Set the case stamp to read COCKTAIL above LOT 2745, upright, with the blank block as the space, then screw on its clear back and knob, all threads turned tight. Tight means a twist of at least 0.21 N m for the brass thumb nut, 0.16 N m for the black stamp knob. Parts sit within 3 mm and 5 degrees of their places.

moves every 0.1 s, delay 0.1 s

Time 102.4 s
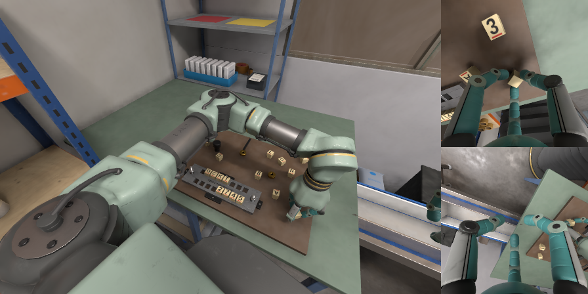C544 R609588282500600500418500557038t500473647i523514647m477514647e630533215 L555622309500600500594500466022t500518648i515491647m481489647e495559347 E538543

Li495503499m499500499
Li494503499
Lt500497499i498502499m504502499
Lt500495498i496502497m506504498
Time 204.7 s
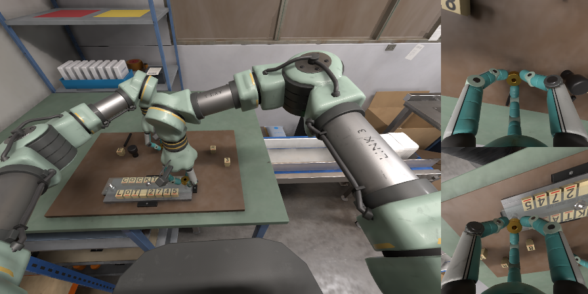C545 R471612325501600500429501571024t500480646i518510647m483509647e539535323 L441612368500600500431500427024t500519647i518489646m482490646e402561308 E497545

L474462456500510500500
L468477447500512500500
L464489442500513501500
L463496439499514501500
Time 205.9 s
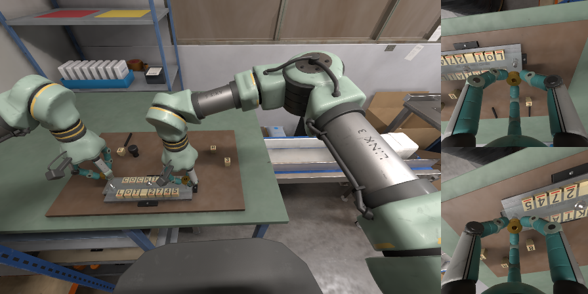C545 R472612326501600500429501571024t500480646i518510646m483509647e540535323 L412604323500600500410500456024t500519647i518489646m482490646e365556273 E497545

hold
L501500499
hold
hold
hold
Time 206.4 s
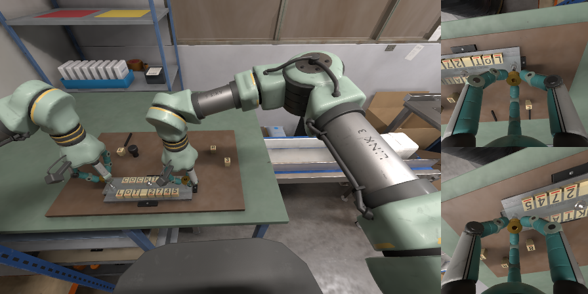C545 R472612326501600500429501571024t500480646i518510646m483509646e539535323 L412605323500600500410500456024t500519647i518489646m482490646e365556272 E497545

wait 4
L502498500
Lt500497499i497503498m505502498
hold
hold
L501501499502500500500
L501503499504500500500
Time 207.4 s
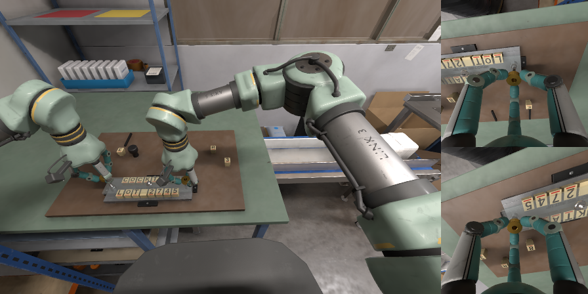C545 R472612326501600500429501571024t500480646i518510646m483509646e539535323 L413605324500600501410500456024t500519647i518489646m483490646e365556273 E497545

L501507499
L501509499
L501510499
L501510499
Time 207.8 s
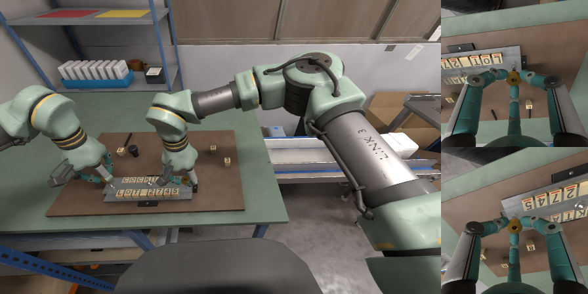C545 R472612326501600500429501571024t500480646i518510646m483509646e540535323 L413608324500600504410502456024t500519647i518490646m483490646e365559271 E497545

L501509499
L501507498
L501504498
hold
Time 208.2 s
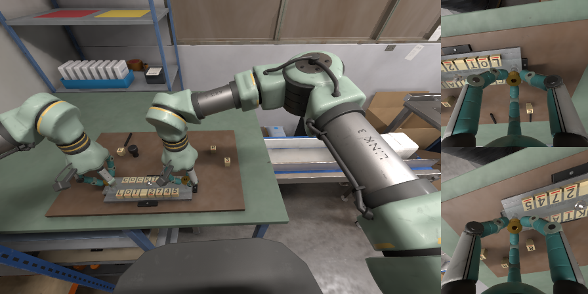C545 R472612326501600500429501571024t500480646i518510646m483509646e539535323 L412611324500600504410502456024t500519647i518490646m483490646e364560271 E497545

hold
hold
L501497499i496501499m504503498
L501493499
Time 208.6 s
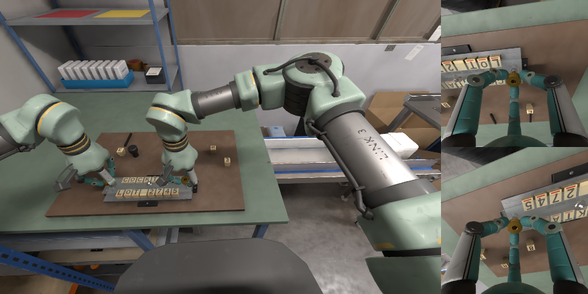C545 R472612326501600500429501571024t500480646i518510646m483509646e539535323 L412611324500600504410502456024t500519647i518490646m483490646e364560271 E497545

L501487499
L501482499
L501481499
L502485499
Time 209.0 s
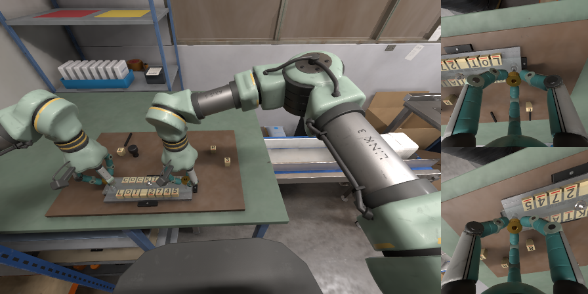C545 R472612326501600500429501571024t500480646i518510646m483509646e539535323 L412606324500600504410502456024t500519647i518489646m482490646e364558271 E497545

L502490499
hold
hold
hold
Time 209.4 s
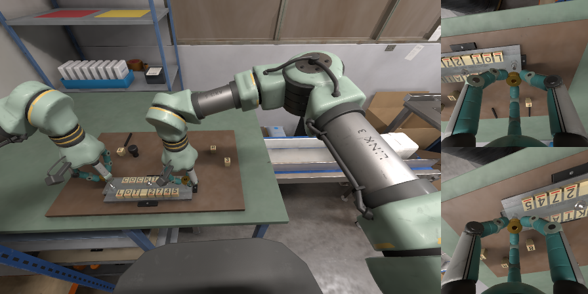C545 R472612326501600500429501571024t500480646i518510646m483509646e539535323 L413604324500600504410502456024t500519647i518489646m482490646e365557272 E497545

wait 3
L500501497502501499500
L499503496504501497500
L499506496
L500508498
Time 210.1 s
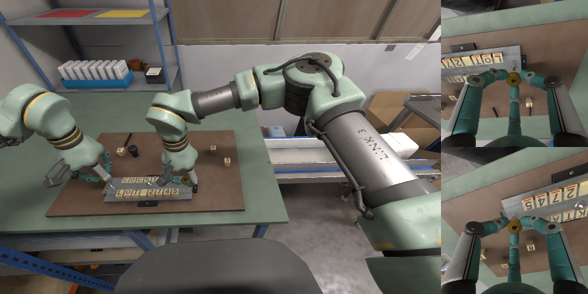C545 R472612326501600500429501571024t500480646i518510646m483509646e539535323 L412606323503600507410505457024t500519647i518489646m482490646e363558269 E497545

L501509499
L501509499
L501508499
Ri496497499m504498498 L501507499
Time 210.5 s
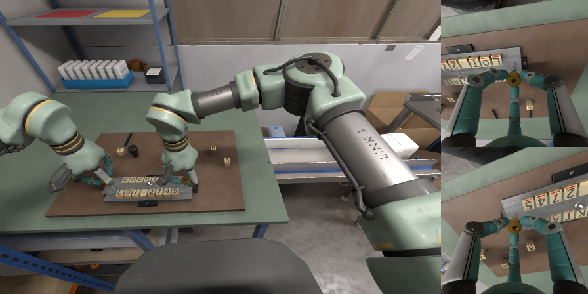C545 R472612326501600500429501571024t500480646i518510646m483509646e539535323 L412609323503600507410506457024t500519647i518489646m482490646e363560268 E497545

L501506499
L501505499
L501503499
hold
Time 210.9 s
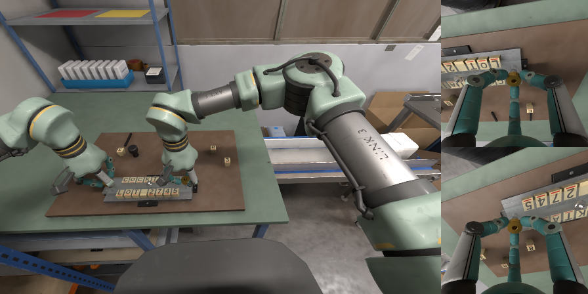C545 R472612326501600500429501571024t500480646i518510647m483510646e539535323 L412612323503600507410506457024t500519647i518489646m482490646e363561268 E497545

Li497503499
Lm505502498
hold
R501499499500502500500 L501499499500501500500
R502499499500513500500 L502499499499511501500
R502499499500528500500 L502498499498524501500
R502500499500547500500 L502498499498540502500
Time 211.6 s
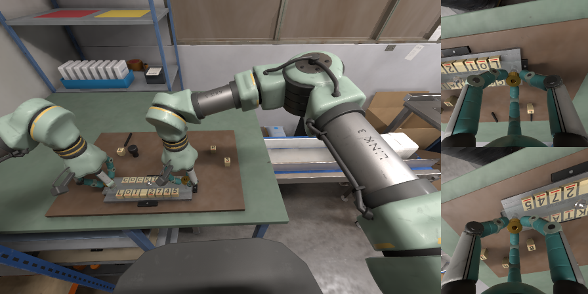C545 R472612326501600500435501576024t500480646i518509647m484510646e540535323 L412612323503600506407505463024t500518647i518489646m482490646e363560269 E497545

R501500499500561500500e503515503 L502498500498552502500
R501500498500569500500i494499498m503497499 L502498499498559503500
R501499498500573500500 L502497499499562503500
R501499499501574500500 L502497499499563503500
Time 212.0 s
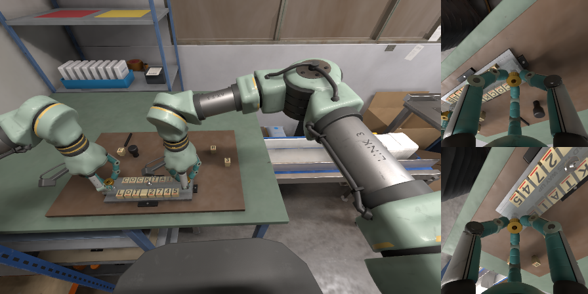C545 R472612325501600499501501600024t500480646i518509647m484510646e541540324 L412612323503600502403502522024t500519647i517489646m482491646e364557270 E497545

R501499499501574500500 L502497498499563503500
R501500499501574500500 L502497498500563503500
R501500499500574500500e503520502 L502498498500562501500
R501499499500574500500 L501498498500562500500
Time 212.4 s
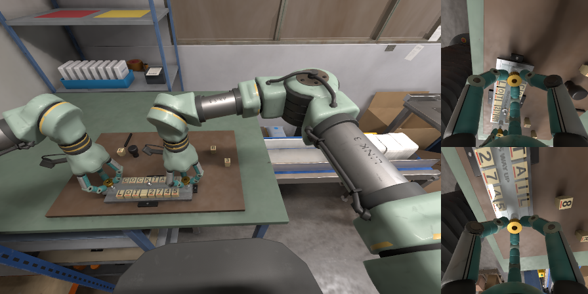C545 R472612325500600499577500563023t500480646i518509647m484510646e542544325 L413612323500600500444500583024t500520647i517490646m482491646e365554272 E497545

R501500499500574500500 L501498499500563500500
R501500499501573500500 L501498499501563500500
R501499499501573500500m503496498 L501498498501563500500
R501499499500574500500e500522500 L501498498500563500500
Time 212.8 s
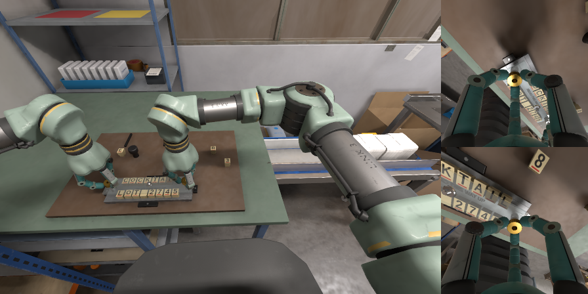C545 R472613325499600500598500481023t500480646i518509646m483510647e542551325 L413612323500600500515500599024t500520647i517490646m482491646e364551272 E497545

R501500499500574500500 L501498499500563501500
R501500499500574500500 L501498499500563501500
R501499499501574500500 L501498499500562500500
R501499499500574500500 L501498499500562500500
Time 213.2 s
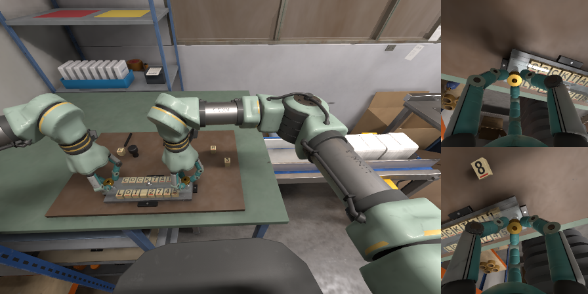C545 R471612325499600500538501407024t500481646i517510646m483510646e542557325 L413612323500600500584500554024t500520647i518490646m483491646e365548272 E497545

R501499499500574500500e495524497 L501498499500562500500
R501499499500573500500 L501498499500563500500
R501500499500573500500 L501498499500563500500
R501500499500573500500 L501498499500563500500
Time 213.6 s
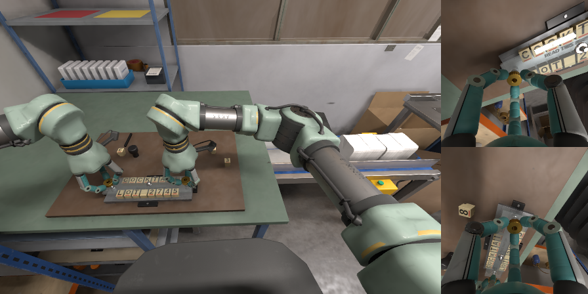C545 R471613325500600500453500412024t500481646i517510647m483510646e541565324 L413612323500600500599500483024t500520647i518490646m483491646e365546272 E497545

R501500499500574500500 L501498499500563500500
R501499499500573500500e494514497 L501498499500562500500
R501499499500572500500e495508498 L501498499500561500500
R502499499500571500500 L501498499500561500500
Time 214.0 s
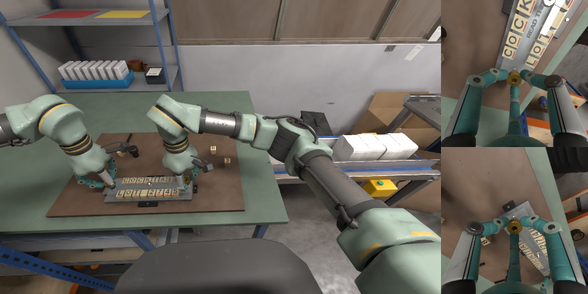C545 R472612325500600500402500479023t500481646i517510647m483510646e540570323 L413612323500600500561500421024t500519647i518489646m483491646e365543272 E497545

R502499499500571500500t500503499i495500498 L501498499500561500500
R502500499500563500500e496508498 L501498499500554500500
R501500499500551500500i496499499m503497499e498500500 L501498499500544500500i498503499m503500499e503493503
R501499500500531500500t500501500i499499500m501499500 L501498499500526501500t500499500i499501500m501500500
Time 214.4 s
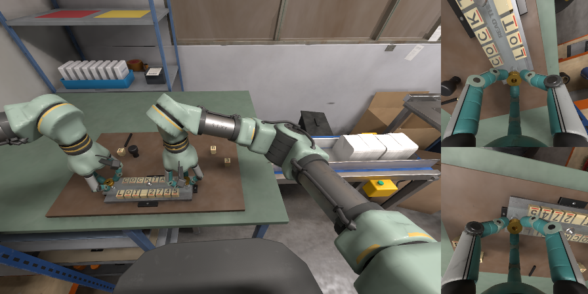C545 R472612325501600500415501552024t500481646i517510646m483510646e539573322 L413612323500600500500500400024t500519647i518489646m483490646e366541272 E497545

R502499499500513500500t500499500i501500500m499500500 L502498499500510501500t500501500i501500500m499500500
R501499499500493500500t500498500i502501500m498501500 L501499499500491500500t500502500i502499500m498499500
R501499499500478500500t500497500i503502500m497502500 L501499499500476500500t500503500i503498500m497498500
R501498499500460500500t500497500i502501500 L501498499500458500500t500504500
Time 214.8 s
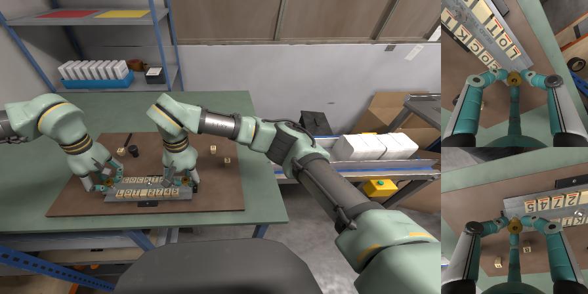C545 R472613325501600500418501557027t500479646i519511647m481510646e539571323 L413612323500600500497500400027t500521647i519489647m481490646e366540272 E497545

R501498499500445501500i502501500 L501498498500443500500t500504500i501499500m499499500
R501498499500435501500m499501500 L501498499501433500500
R501498498500432501500t500499500 L501499498501429500500t500501499m500499500
R501498498500432500500 L501499499500428500500m499499500
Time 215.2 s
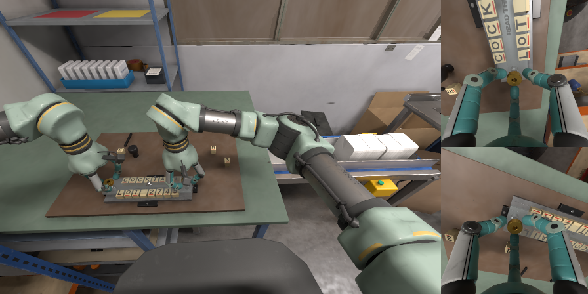C545 R472612325500600500401500487032t500476646i522512647m479512647e541565324 L413612323500600500568500427033t500525647i521487647m480488646e365543272 E497545

R501498499500431500500 L501499499500428500500t500499500i501500500
R501499499500431500500 L501498499500428500500
R501499499500431500500e500484501 L501498499500428500500
R502499499500431500500 L501499499500428500500
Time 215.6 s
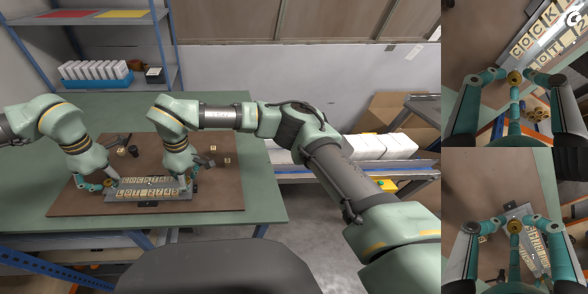C545 R472612325500600500434500425033t500476646i522512647m479512647e542558325 L413612323500600500600500493034t500525647i521488647m479488646e365547272 E497545

R501498499500431500500 L501499499500428500500
R502499499500431500500 L501499499500428500500
R501498499500431500500 L501498498500428500500
R501498499500431500500 L501498499500428501500
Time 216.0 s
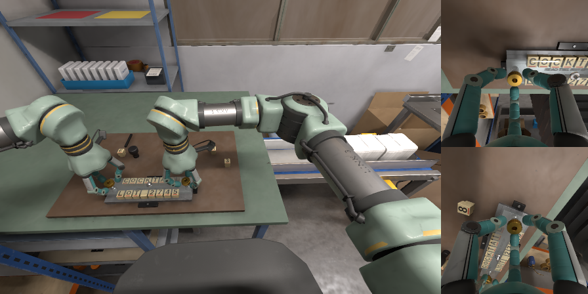C545 R472613325500600500521500402033t500476646i522512647m479512647e542552325 L412613323500600500563500578034t500524647i522487647m479488646e364551272 E497545

R501498499500431500500 L501499498500428501500
R501499499499431500500e498488499 L502499499500428500500e501507502
R501499499499431500500 L502499499501428500500
R501499499500431500500 L501498499500428500500
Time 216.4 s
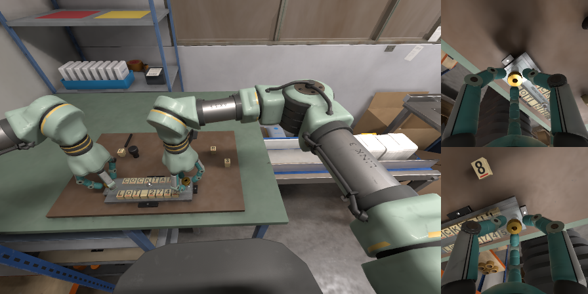C545 R472613325500600500586499449033t500476646i522512647m479512647e541546325 L413612323500600500482500598034t500524647i522487647m479488646e364553272 E497545

R501498499500431501500 L501498499500428500500
R501498499500431501500 L501498499500428500500
R502498499500431500500 L501499499500428500500
R502498499500431500500 L501498499500428500500
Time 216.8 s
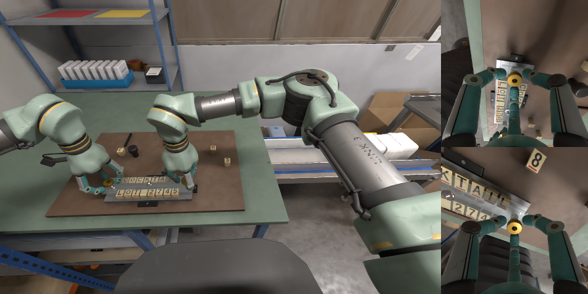C545 R471612325500600500598500519033t500476646i522512647m479512647e541540324 L413612323500600500420500559034t500524647i522487647m479488646e365556272 E497545

R501499498500431500500 L501499499500428500500
R501499498500431500500 L501499499500428500500
R501499499500432500500t500503500i497499500m503498500e498495499 L502499499500429500500t500496500i497502500m502501501
R501498499500440500500t500504500i495498500m504497500 L502498499500438500500t500494500i495503500m503502501
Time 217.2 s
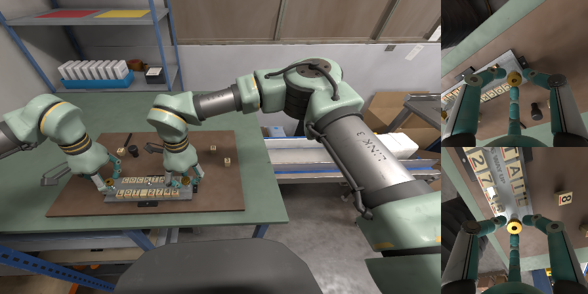C545 R472612325500600500544500590032t500476646i521512647m480512647e540536323 L412612323500600500405500468033t500524647i521488647m479488646e365561272 E497545

R501499499500452500500t500504500m504497500 L501498499500450500500t500494500m504502500
R501499499500470500500t500504500i495497500m504497500 L501498499500468500500t500494500i495503500m505503500
R501499499500485500500t500499500i495497500m502499500 L501499499t500499499i499500499m505503499
Rt500502499i496497498m505498498 Lt500496498i495502498m504503498
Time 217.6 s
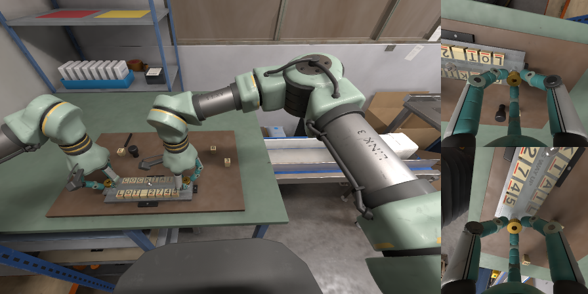C545 R472613325500600500503500600025t500480647i517511647m482509647e540535323 L412612323500600500429500430025t500519648i518490648m482489647e365563272 E497545

Rt500503498 L502499499500499500500t500495497i494503497m504503497
Ri497497497 Li494502498
Rm505499498 Lt500495498
R502498499500501500500t500503499 L501498499500501500500
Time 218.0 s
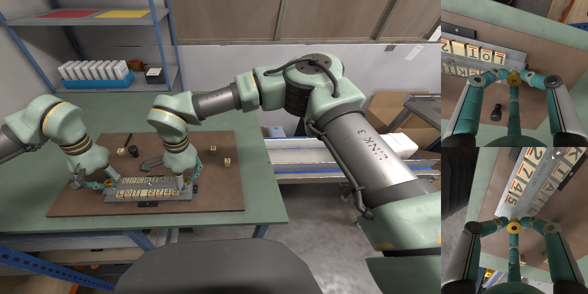C545 R472613325500600500501500600024t500480646i517510647m483509647e540535323 L413612323500600500431500428024t500519647i518490647m482489647e365563272 E497545

R502498499500511500500 L501498499500512500500
R501498499500524500500 L501498499500526500500
R501499499500541500500 L501498499500544500500
R501499499500554501500 L501498499500558501500
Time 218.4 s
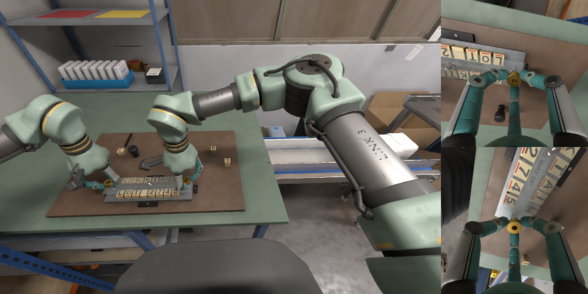C545 R472613325501600500517500598024t500480646i518509647m484510647e540536323 L413612323500600500419500442024t500519647i517489647m481490646e365562272 E497545

R501499498500563501500 L501498500501567500500
R501499498500566500500 L501498500500571500500i497504498m506501498
R501498499500567500500i495499498m503496498 L501498500500572500500
R501498499500567500500 L502498499500572500500
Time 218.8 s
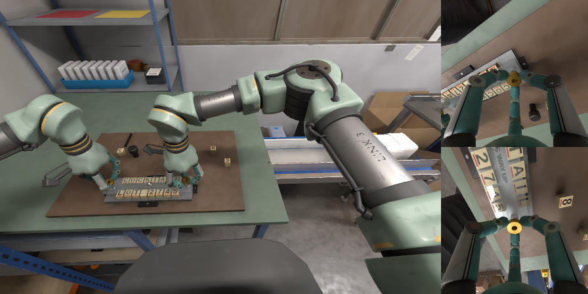C545 R472613325500600500584500553024t500480646i518509646m484510647e541539324 L412612323500600500404500527024t500519647i517489647m482490646e365558272 E497545

R501499499500567500500e502516502 L502498499500572500500
R501499499500567500500 L502498499500572500500
R501499498500567500500 L502498499500572500500
R501498498500567500500 L502498499500572500500
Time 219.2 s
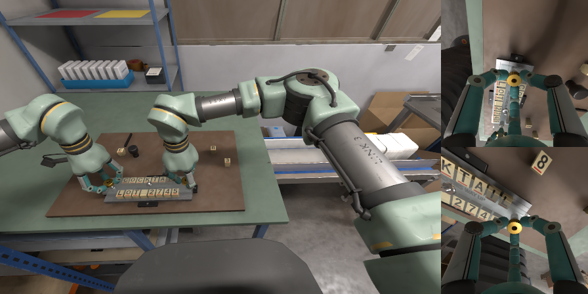C545 R472612325500600499597500477024t500480646i517510646m483510646e542544325 L413612323500600500457500590024t500519647i517490647m482490646e365554272 E497545

R501499499500567500500 L502499498501572500500
R501499499500567499500 L501498498501572500500i496505498m505500499
R501499499500567499500e499519501 L501498498500572500500
R501498499500567499500 L501499498500572500500
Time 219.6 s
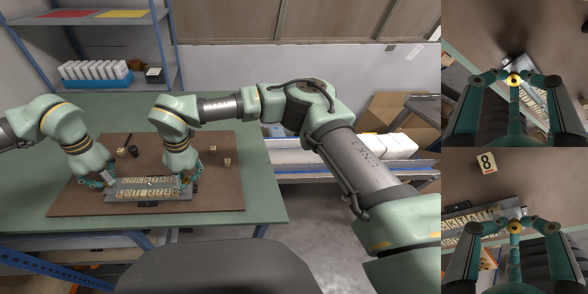C545 R472613325500600499560500420024t500480646i517510646m483510646e542549325 L413612323500600500531500595024t500519647i518490647m483489646e365551272 E497545

R501499499500567500500i495500498m503495498 L501499499500572500500
R501499499501567500500 L501499498500572500500
R501499499501567500500 L501498498500572501500m503502498
R501499499500567500500 L501499498500572501500
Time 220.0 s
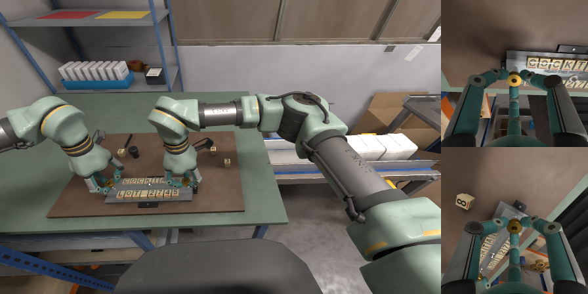C545 R471614325500600500474500403024t500480646i517510646m482509646e542556325 L413613323500600500596500529024t500519647i518491647m483489647e365548272 E497545

R501499499500567500500 L501499499500572500500
R501499499500567500500 L501498499500572500500
R501498499500567500500i496498499m504496498 L501498499500572500500
R501499499500566500500 L501498499500572500500
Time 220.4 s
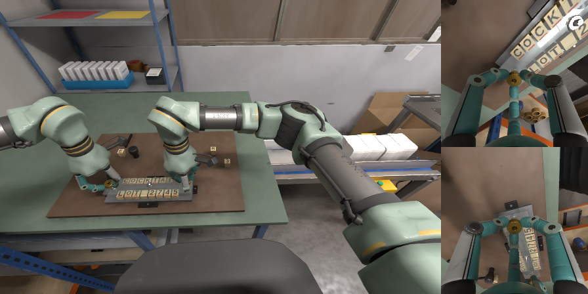C545 R471614325500600500413500451024t500480646i517511646m483509646e542562324 L413613323500600500584500447024t500519647i518491647m483489646e365545272 E497545

R501499499500566500500e495522497 L501499499500572500500
R501499499500566500500 L501499499500571500500e503489502
R501499499500558500500 L501499499500562500500
R501498499500547500500t500502499i497499499m503497498 L501498499500550501500t500497499i496502498m503502499
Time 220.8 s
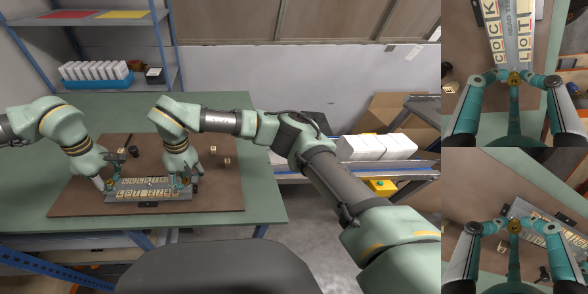C545 R471612325500600500403500526024t500480646i517510646m483509646e540568324 L413612323500600500518500402024t500519647i518491647m482489646e365541272 E497545

R501499499500528500500t500501500i499500500m501499500 L501498499500531501500t500499500i499501500m501501500
R502499499500511500500t500499500i501500500m499500500 L501498499500513500500t500501500i501500500m500499500
R502499499500492500500t500498500i502501500m498501500 L501498499500493500500t500502500i502499500m499499500
R501499499500477500500t500497500i503502500m497502500 L501499499500476500500t500503500i503499500m498498500
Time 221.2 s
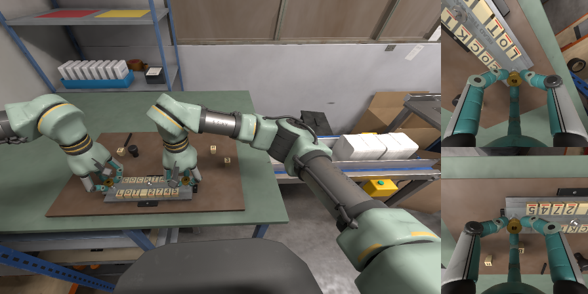C545 R472613325500600500411500546026t500479646i518511647m482510647e540570323 L413612323500600500494500400026t500520647i518490647m481489647e366540272 E497545

R501498499500459500500m498501500 L501499499500457500500t500503500i503498500m497498500
R501498499500445500500m498501500 L501498499500443500500t500504500m498499500
R501498499500435500500i501501500m499501500 L501498499500433500500
R501498498500431500500t500499500 L501498499500429500500
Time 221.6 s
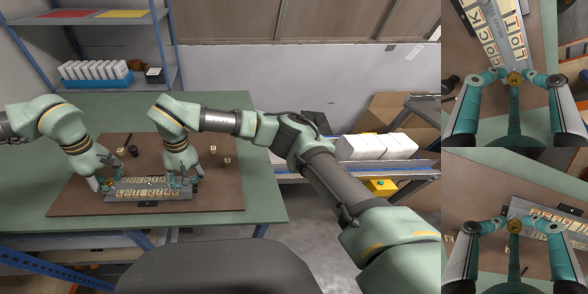C545 R471612325500600500400500500031t500476646i521512647m479511647e541564324 L413612323500600500542500409033t500524647i521488647m479487647e365542272 E497545

R502498498500430500500 L501499499500428500500t500500499
R502498499500430500500e503482502 L501499499500428500500
R502499499500431500500m500501500 L501498499500428500500e499508500
R501499499500431500500 L501499498500428500500
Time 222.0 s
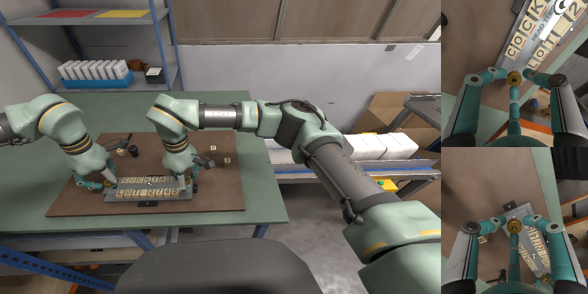C545 R472612325500600500433500426033t500475646i521513647m479512647e542557325 L413611323500600500596500472033t500525646i521488647m479487647e365545272 E497545

R501498499500431501500 L501497499501428501500
R501498499500430501500 L501499499500428501500
R501499499500430500500 L501499499500428500500
R501498499500430500500e496485499 L501499499500428500500
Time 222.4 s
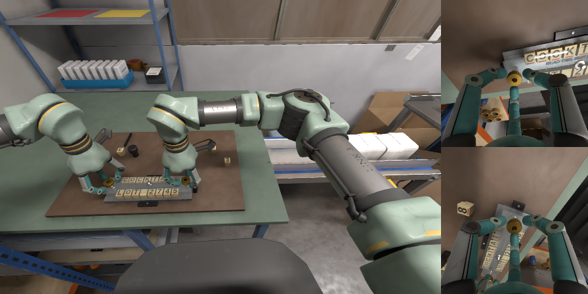C545 R472612325500600500520500402033t500475646i521513647m479512647e542550325 L413612323500600500577500563033t500525646i521488647m479487647e365548272 E497545

R501499499500430500500 L501498499500428500500e499509500
R501499499500430500500 L501498499500428500500
R501497499500430500500 L501497499501428500500
R501499499500430500500e498490499 L502499498500428500500
